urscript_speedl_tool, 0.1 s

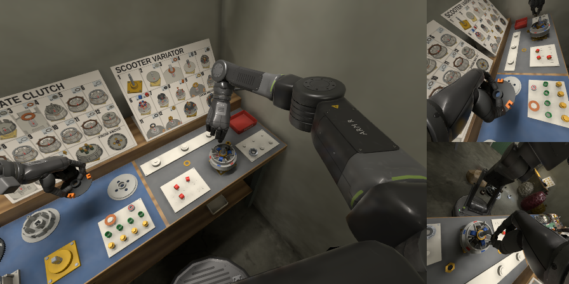R 27 519 455, -9 100 0, -10 -1 -99, 1, tips 15 35 124, 16 59 126, 6 44 65, -9 41 57, -21 40 52. L -399 510 261, 21 97 -8, -34 0 -94, 11, tips 17 -28 107, 18 -64 108, 6 -46 62, -10 -43 56, -22 -42 51. Base. Head -15 50. Camera 666, 0 77 64, 100 0 0

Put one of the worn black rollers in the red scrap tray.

speedl(in_tool([0.027, -0.118, -0.005, 0.10, 0.00, 1.32]), a=5) # right
rq_move(255) # right
set_thumb([0.000, 0.000, 0.000]) # right
set_index([0.000, 0.000, 0.000]) # right
set_middle([0.000, 0.000, 0.000]) # right
set_ring([0.000, 0.000, 0.000]) # right
set_little([0.000, 0.000, 0.000]) # right
speedl(in_tool([0.000, 0.000, 0.000, 0.00, 0.00, 0.00]), a=5) # left
rq_move(255) # left
set_thumb([0.000, 0.000, 0.000]) # left
set_index([0.000, 0.000, 0.000]) # left
set_middle([0.000, 0.000, 0.000]) # left
set_ring([0.000, 0.000, 0.000]) # left
set_little([0.000, 0.000, 0.000]) # left
set_base([0.000, 0.000, 0.00])
set_head([0.00, 0.00])
